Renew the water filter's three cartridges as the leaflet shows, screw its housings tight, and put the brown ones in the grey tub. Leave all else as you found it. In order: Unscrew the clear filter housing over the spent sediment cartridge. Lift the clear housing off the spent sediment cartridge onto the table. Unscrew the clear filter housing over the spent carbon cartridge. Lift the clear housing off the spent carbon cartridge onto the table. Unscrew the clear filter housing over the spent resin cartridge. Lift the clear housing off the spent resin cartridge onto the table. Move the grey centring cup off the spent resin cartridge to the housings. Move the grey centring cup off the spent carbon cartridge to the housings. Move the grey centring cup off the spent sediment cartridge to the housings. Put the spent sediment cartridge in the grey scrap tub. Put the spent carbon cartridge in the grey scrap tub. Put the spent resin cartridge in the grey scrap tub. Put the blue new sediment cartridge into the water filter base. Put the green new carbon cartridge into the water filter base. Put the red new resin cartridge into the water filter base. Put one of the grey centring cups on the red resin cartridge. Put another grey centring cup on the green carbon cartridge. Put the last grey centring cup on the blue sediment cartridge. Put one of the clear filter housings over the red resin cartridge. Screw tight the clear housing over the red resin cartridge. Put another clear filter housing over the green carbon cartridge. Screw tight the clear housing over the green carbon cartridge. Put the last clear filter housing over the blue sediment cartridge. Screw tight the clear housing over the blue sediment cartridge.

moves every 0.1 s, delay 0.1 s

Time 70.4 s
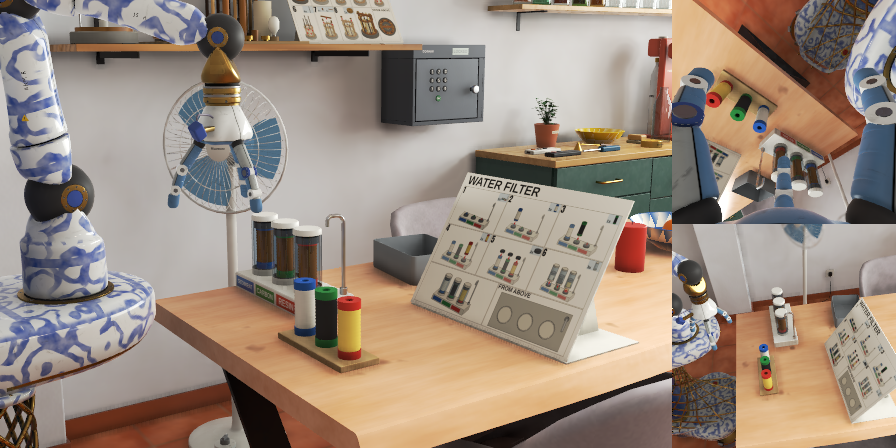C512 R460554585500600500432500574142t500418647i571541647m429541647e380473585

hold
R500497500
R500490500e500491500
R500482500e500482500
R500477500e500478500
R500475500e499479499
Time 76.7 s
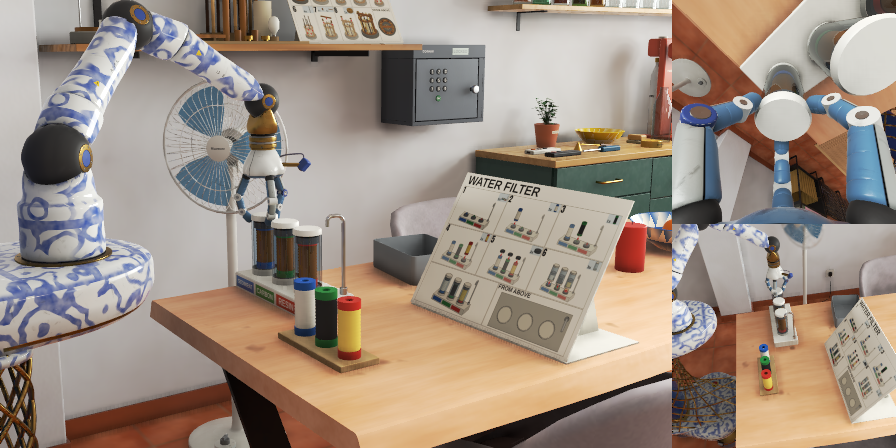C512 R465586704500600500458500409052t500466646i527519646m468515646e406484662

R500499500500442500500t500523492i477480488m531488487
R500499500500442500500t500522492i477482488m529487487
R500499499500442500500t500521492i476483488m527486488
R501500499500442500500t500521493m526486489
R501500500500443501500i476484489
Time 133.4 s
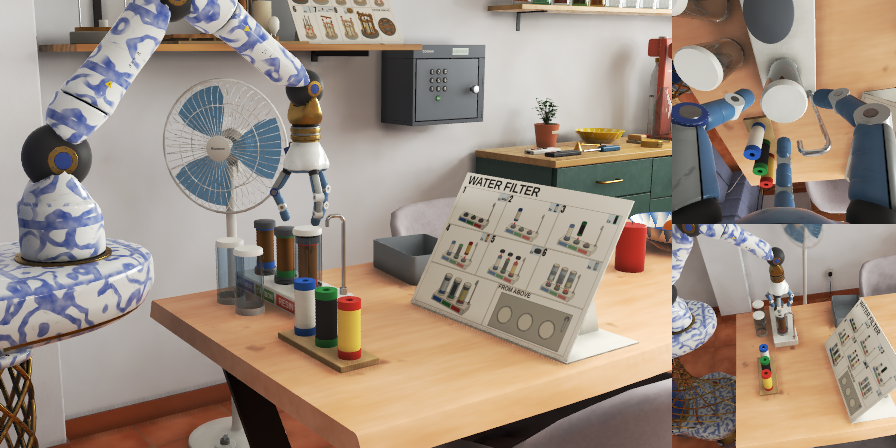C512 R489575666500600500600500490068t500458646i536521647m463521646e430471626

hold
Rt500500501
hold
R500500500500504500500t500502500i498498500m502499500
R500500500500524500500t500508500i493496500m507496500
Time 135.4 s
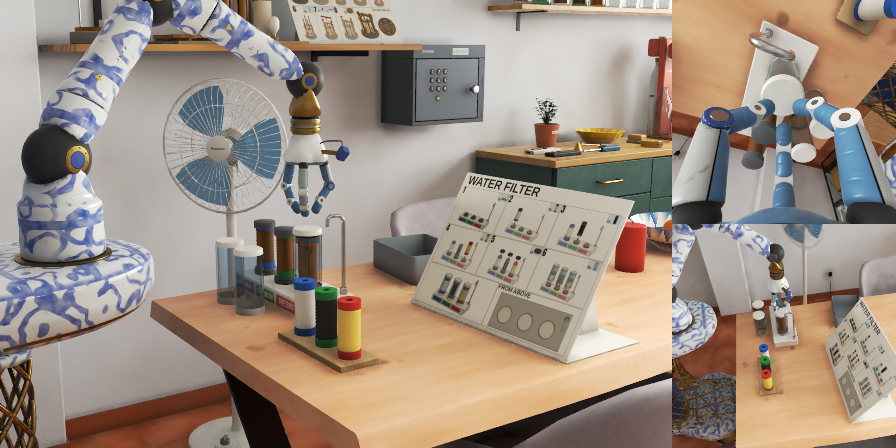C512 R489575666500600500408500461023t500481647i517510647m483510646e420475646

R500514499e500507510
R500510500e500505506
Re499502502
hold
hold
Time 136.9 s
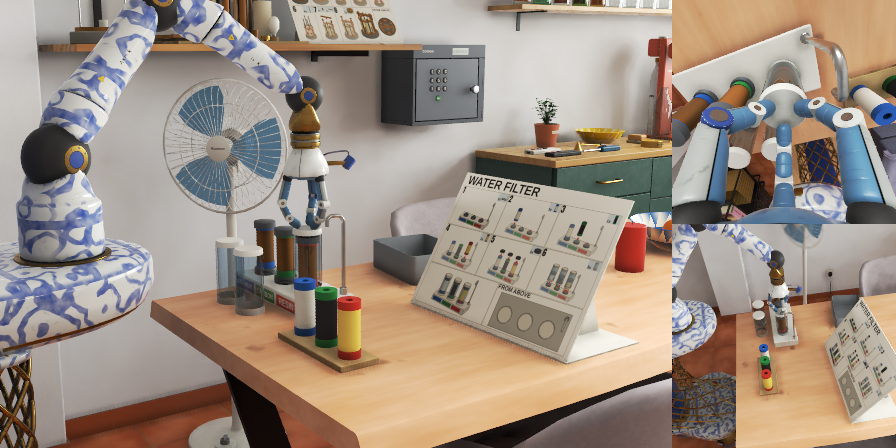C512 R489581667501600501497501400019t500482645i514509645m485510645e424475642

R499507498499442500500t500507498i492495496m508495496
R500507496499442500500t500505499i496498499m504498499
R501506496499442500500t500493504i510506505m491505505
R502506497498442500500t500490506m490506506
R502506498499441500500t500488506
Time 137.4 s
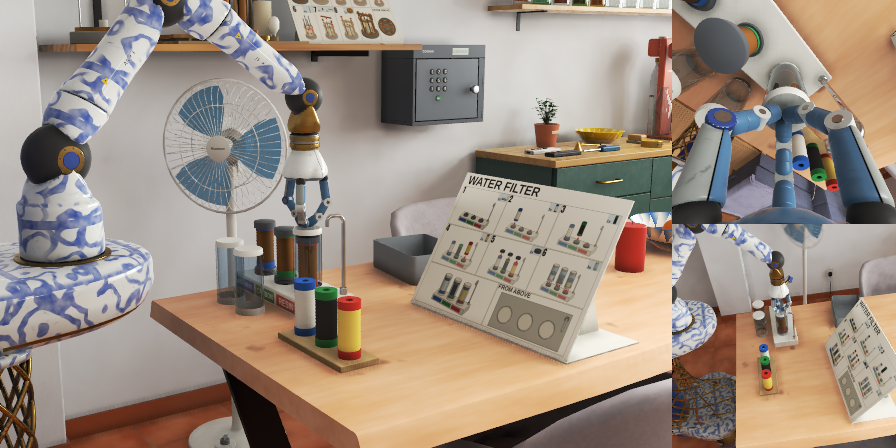C512 R489581667500600501588500452008t500487643i510505643m490506643e428474635

R501507499499441500500t500488506i507505504m493504504
R500507499499442500500t500487505i507504503m493505503
R500508499499442500500t500486506i507505504m493506504
R500508499499442500500t500486506i508505504m492506504
R500508499499441501500t500485506i508505504m492507504
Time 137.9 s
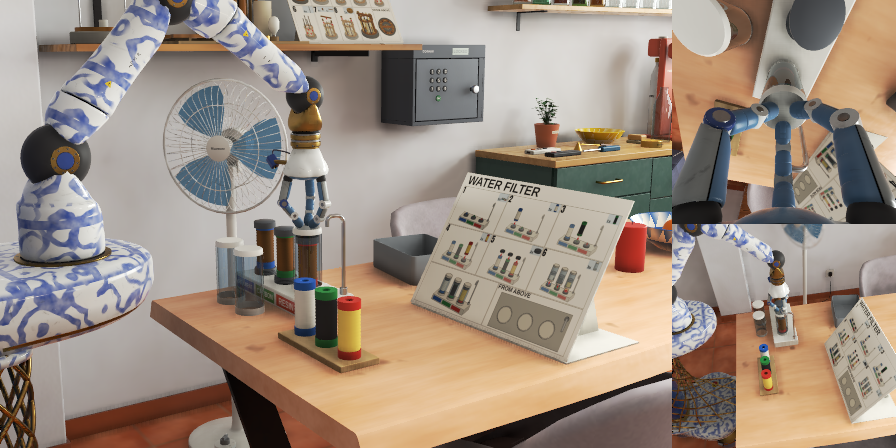C512 R489581667500600500582500557015t500485645i514508645m486507645e432474629

R500508499499441501500t500484506i509506504m492507504
R500509499500442501500t500483506m492508504
R500509499500442501500i510506504m491508504
R501509499500441500500t500482505i510506504
R501509499500442500500t500482505i510506504m491508504
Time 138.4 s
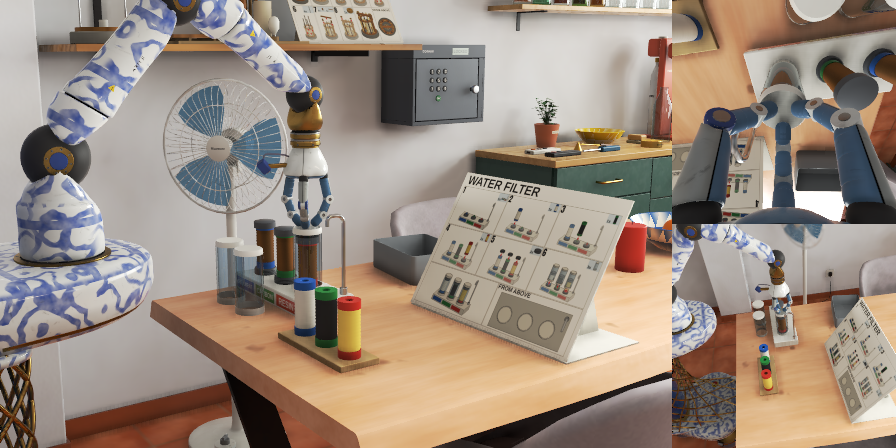C512 R489580667500600500486500599019t500483646i516508646m484508646e436474622

R501509499500441501500t500482505i510507504m491508504
R501510499499441501500t500483505
R501510499500442501500
R500510499500442501500
R500510500500441501500t500486504
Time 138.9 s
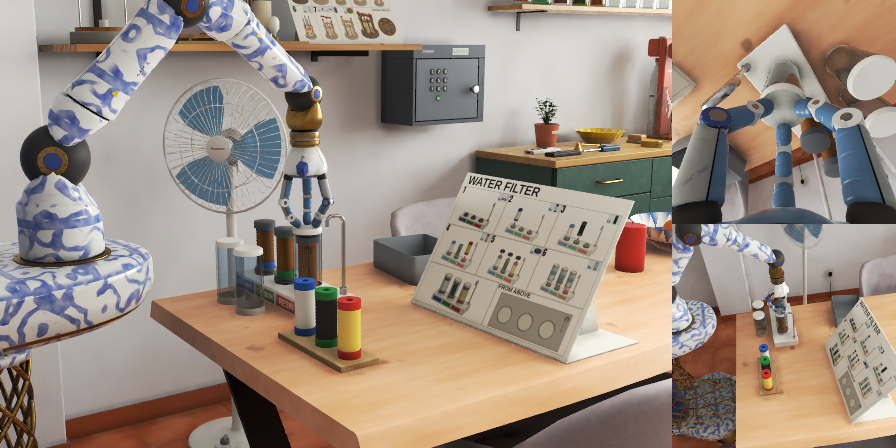C512 R489580666501600500405501532024t500479647i517510646m483510646e441476615

R501509500499446501500i509505504
R501502500500467501500t500487504i509505504m492508504
R500496500500493501500
R500496500500523501500t500497501
R500498501500546500500t500510497i500499499m499500500
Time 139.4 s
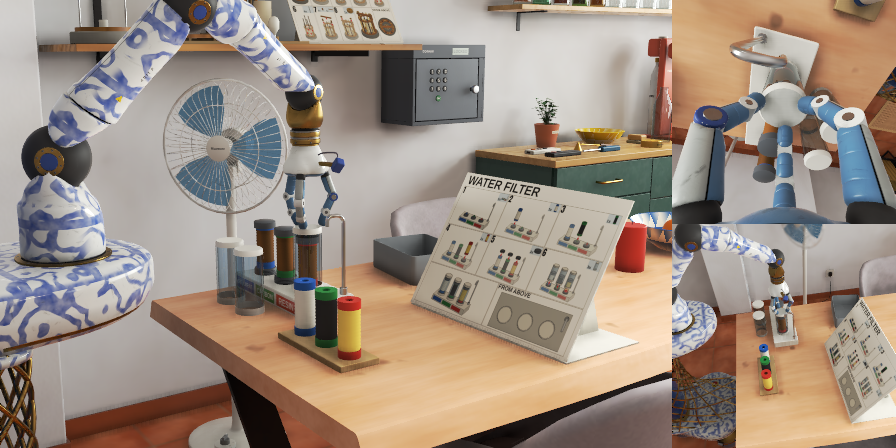C512 R489579666500600500402500479044t500467651i524515650m477516650e442476612

R500499500500556500500t500512496i494496497m505495497
R500499500500557500500t500510497i492495497m507494497
R500500500500558499500m506495498
R500500500500558499500m503497499
R500500500500557500500
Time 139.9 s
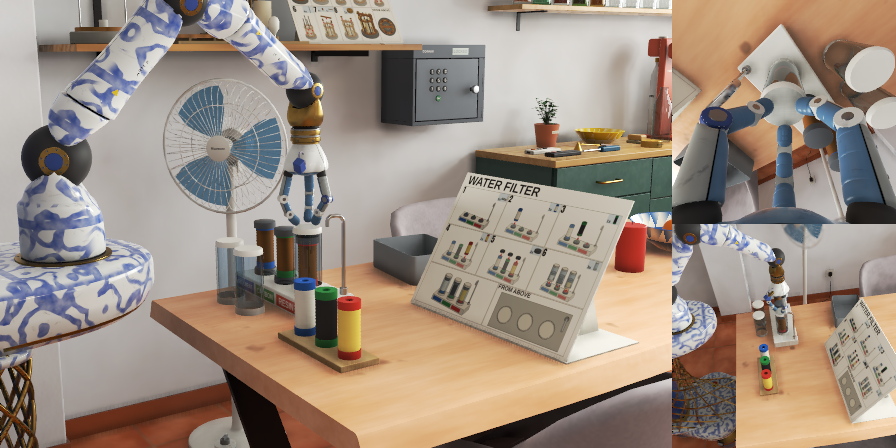C512 R489579666500600500434500575026t500480647i518510647m482511647e437474619

R500500500500557500500
R500500500500558500500
R500499500500557500500
R501500500500557500500
R500500500500557499500
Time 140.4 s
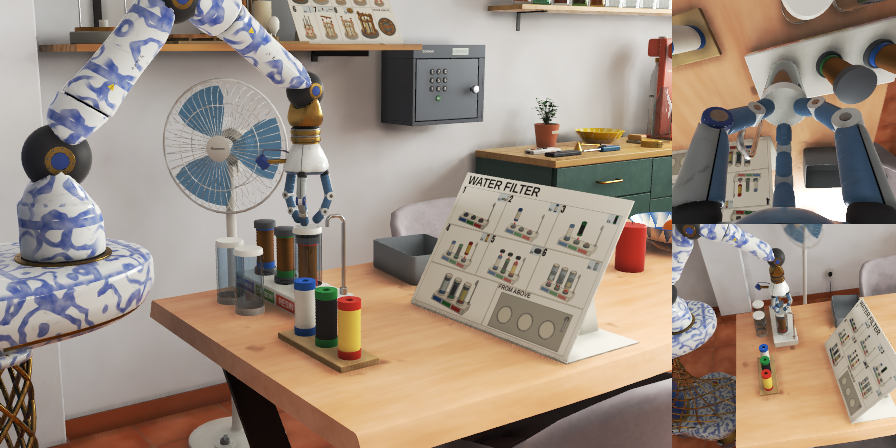C512 R489578666500600500537500593024t500480647i518510647m482510647e433473626

R500500500500557499500
R500500500500557500500
R500500500501558500500
R500500500500558500500
R499500500500557500500
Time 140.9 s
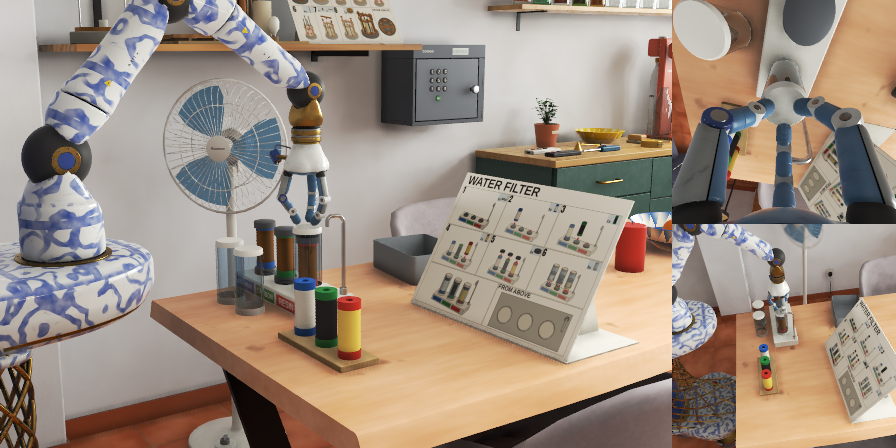C512 R489578666500600500600500508024t500480647i517510647m482510647e429473632

R500500500500557499500
R500500499500557499500e494501508
R500500499500557500500
R500500500500558500500
R499500501500558500500
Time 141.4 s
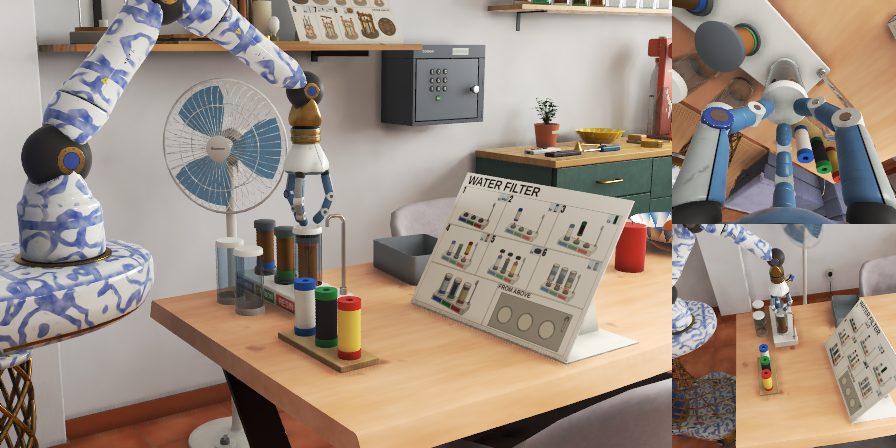C512 R489578666500600500553500415024t500480647i517510647m482510647e425474638

R499500500500557499500
R500500499500557499500
R500500500500557500500
R500500501500558500500
R500500501500557500500
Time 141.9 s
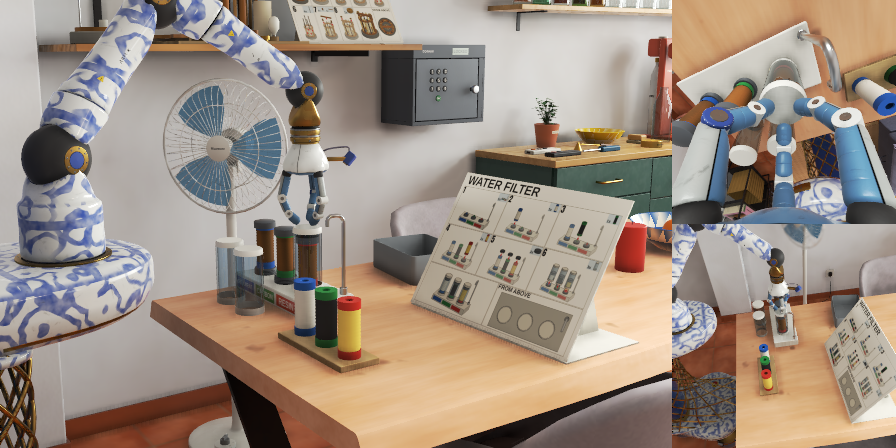C512 R489579666500600500448500415024t500480647i517510647m482510647e421476645

R499500500500553500500
R500500500500533500500
R500500500500511500500
hold
hold
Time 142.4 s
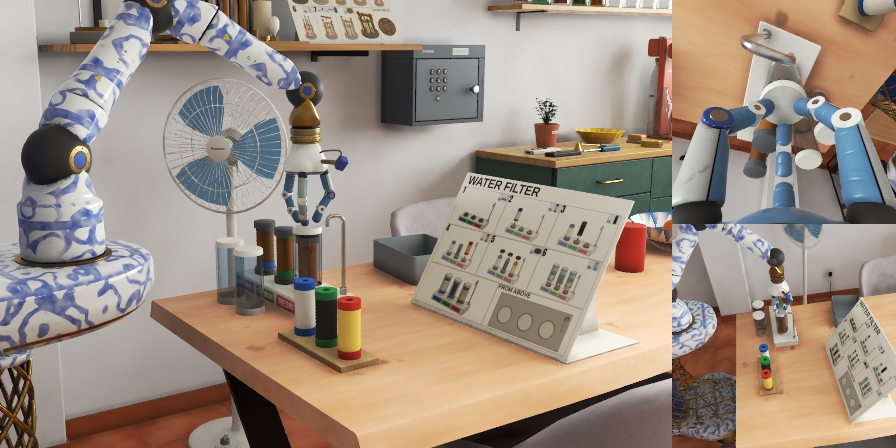C512 R489578666500600500408500462024t500480647i517510647m482510647e419477648

R499508500
R500514500500494500500
R500510500500474500500
R500509500499453500500
R500509500499444500500
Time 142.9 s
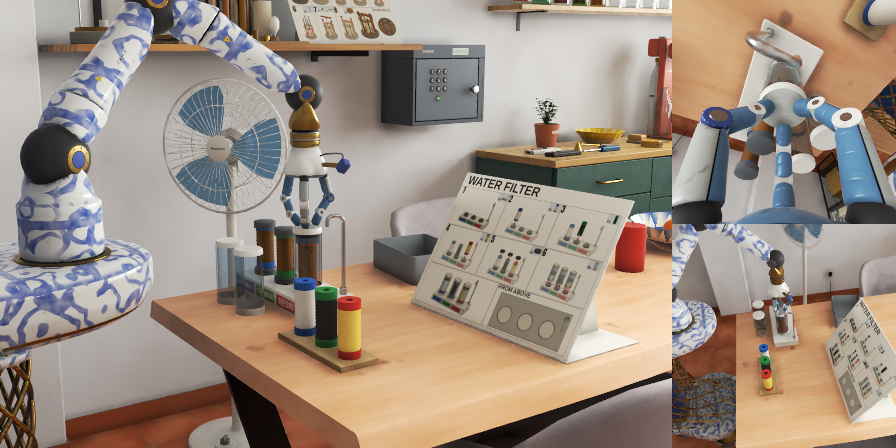C512 R489580666501600500421501438023t500480646i517510646m482510646e421477646

R500509500500442501500
R500509500500441501500i501500501
R500509500499441500500t500499501m501500501
R500509501499442500500
R500509501499441501500i502500501
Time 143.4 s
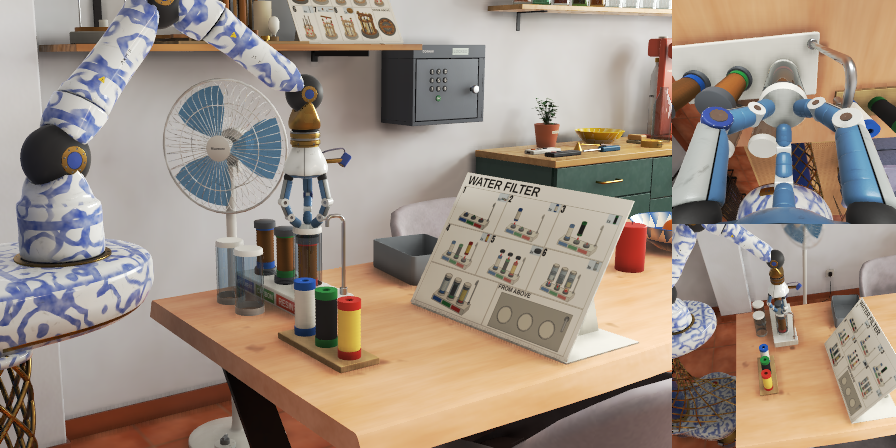C512 R489580666501600500519500402023t500481646i517510646m482510646e425474639

R500509500500441501500
R500509500500442501500i502499501
R499509500500442501500t500498501m501499501
R499509501500441501500
R499509501499441501500i502499501
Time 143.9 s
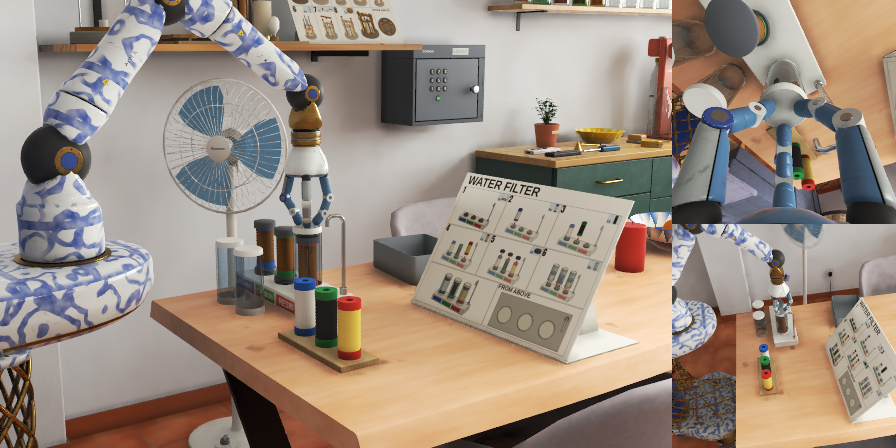C512 R489580666500600501596500473023t500481646i517510646m483510646e430473632

R499509500499442500500t500497502m501499502
R499509500500442501500
R499510500500441502500i503499502
R499510500500441501500
R499510500500442501500
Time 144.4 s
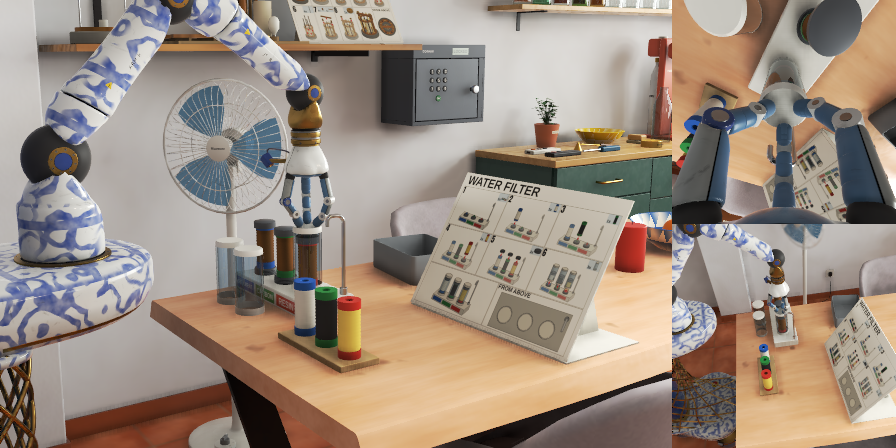C512 R489579667501600500568499574023t500481647i517510647m483510647e433473626

R499510499499441502500t500497501
R499510499499441502500
R499510499499441501500t500497501i504500501m501500500
R499510498499442501500
R499510498499442501500m501501500
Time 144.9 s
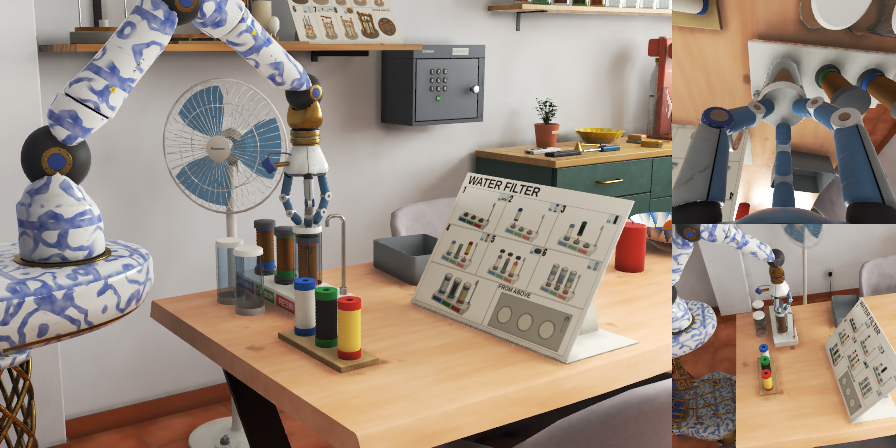C512 R489579667501600500464500593023t500480647i517509646m483509647e437474620

R500510498499441501500
R500510498499441501500
R500510498499442501500m500501501
R500510499499442501500i504501502
R501509499499446501500
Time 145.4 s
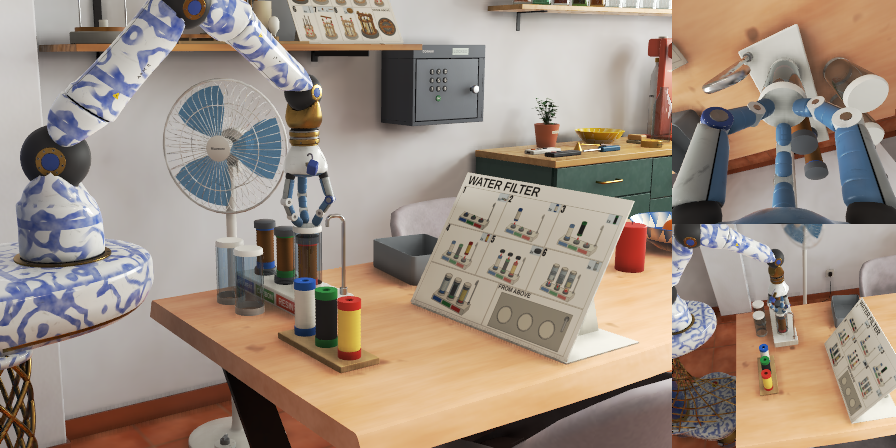C512 R489579667501600501401501511023t500480647i517509646m483509646e442477613

R501502499499467501500m500502501
R501496499499494500500
R501495499500523500500m500502501
R500497500500546500500t500501500i499500500m499500500
R500499500500556500500t500502499i497500499m500499500
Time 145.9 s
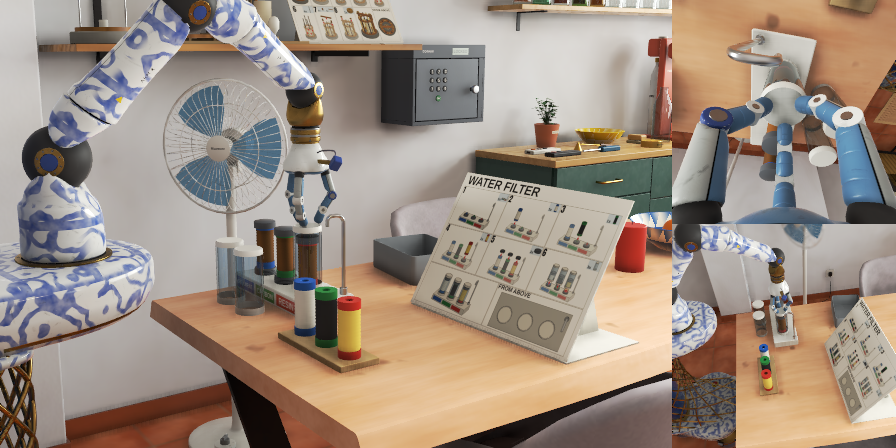C512 R489578666500600500400500497028t500478648i520510648m483511647e441476613

R500499500500557500500m500499499
R500499500500557500500
R500500501500558499500
R500500501500558499500
R500500500500557500500
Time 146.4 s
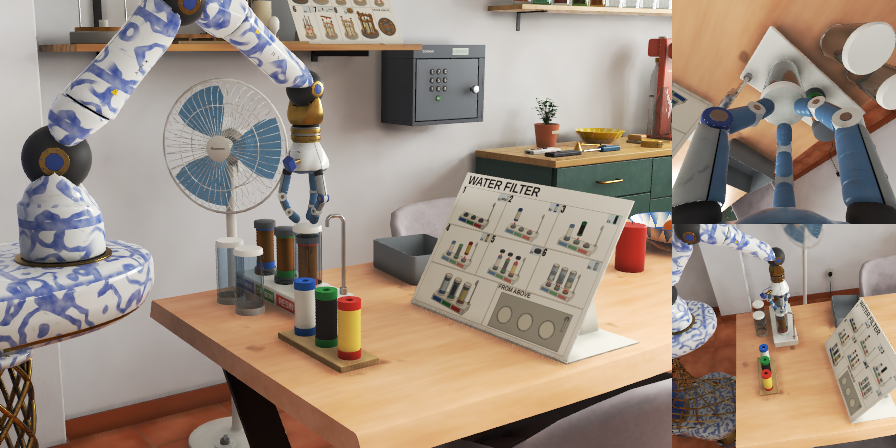C512 R489578667500600500452500588024t500480647i518510647m483510646e436474620

R500500499500557500500
R500500500500558500500
R500500500500557500500
R500500500500557500500
R500500500500558500500
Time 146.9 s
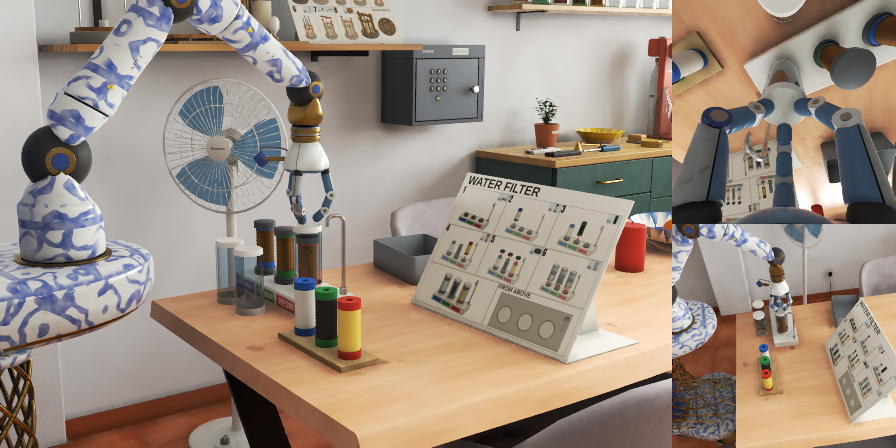C512 R489578666500600500556500583024t500480647i518510647m483510646e432473626

R500500500500558499500
R501500500500557499500
R500500499500557500500
R500500499500557500500
R500500500500557499500
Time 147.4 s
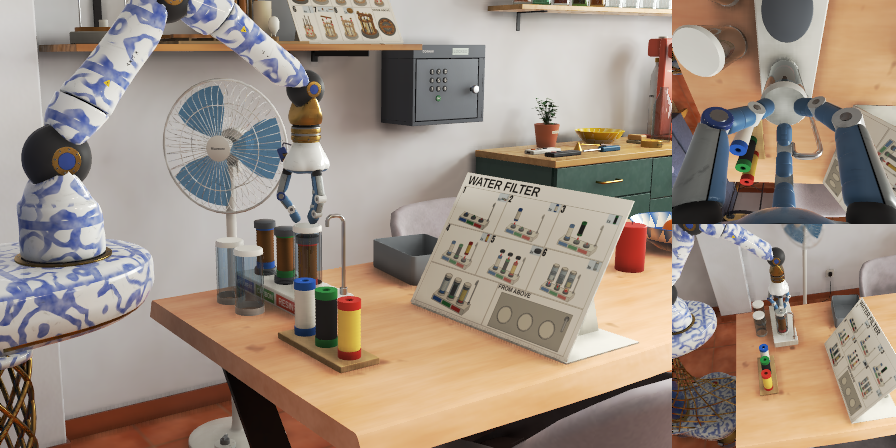C512 R489578666499600500599501487024t500480647i518510647m483510646e428473632

R500500500500558499500
R499500500500557500500
R499500500500557500500e495501508
R500500500500557500500
R500500499500558499500
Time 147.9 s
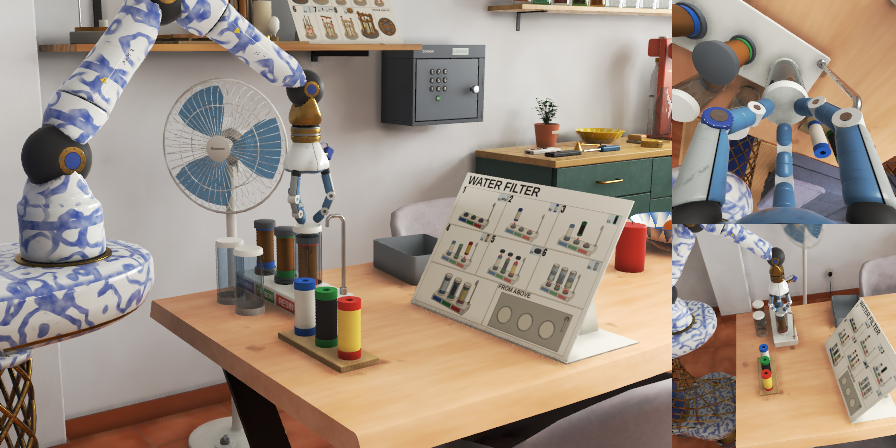C512 R489578666500600500533500406024t500480647i518510647m483510646e425474638

R500500500500558499500
R499499500500557500500
R500500500500557500500
R500500500500557500500
R500500500500553500500
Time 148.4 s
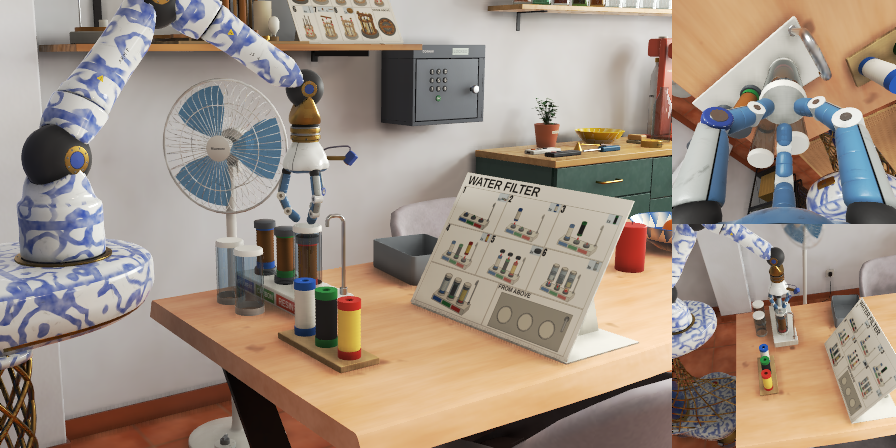C512 R489578666500600500430500428024t500480647i518510647m483510646e421476645

R500500500500533500500e494505513
R500500500500511500500
hold
hold
R499508500499499500500e500505506
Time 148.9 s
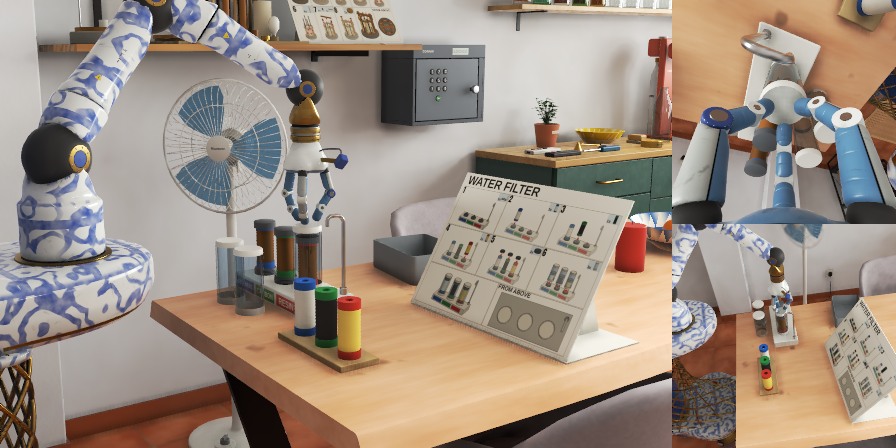C512 R489578666500600500408500462024t500480647i518510647m483510646e419477648

R499514501499494500500e501509510
R500510501500474500500e503503501
R500509500500453501500
R500509500500444501500
R500509501500441501500
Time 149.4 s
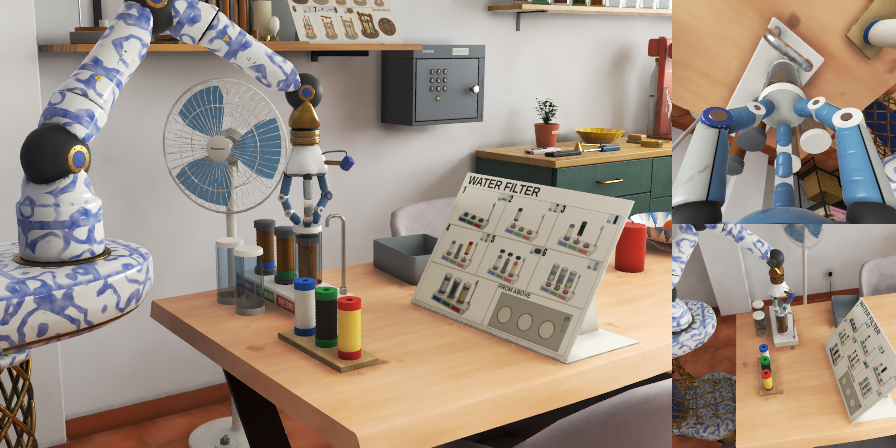C512 R489579666501600500436500423024t500480646i517510646m483510646e421476646

R499509501500441501500m500499501
R499509501500442501500i501499501
R499509501499441500500t500499501
R499509501499441500500
R499509501500441501500m500499502
